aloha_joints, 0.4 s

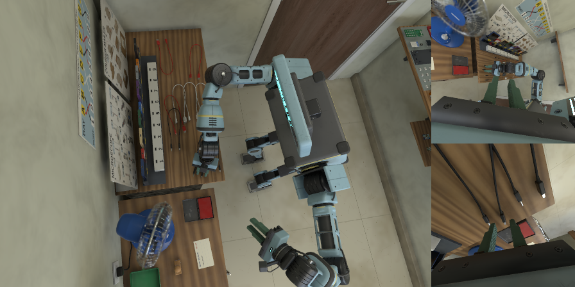R joints 136 8 -114 92 99 -49 17, 518 70 39, 15 31 -94, -90 44 0, 28. L joints 149 79 -71 99 -45 83 28, 430 344 431, 39 -75 -54, -36 -66 66, 22. Torso joints 356. Base. Camera 669 304 1436, -17 -25 -95, -97 22 11
[2.600, 1.378, -1.234, 1.729, -0.780, 1.456, 0.487, 0.20, 2.366, 0.135, -1.990, 1.601, 1.727, -0.858, 0.298, 0.26, 0.356, 0.000, 0.000, 0.000]

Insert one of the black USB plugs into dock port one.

[2.600, 1.380, -1.234, 1.730, -0.779, 1.455, 0.486, 0.20, 2.331, 0.146, -2.006, 1.616, 1.691, -0.833, 0.277, 0.26, 0.356, 0.000, 0.000, 0.000]
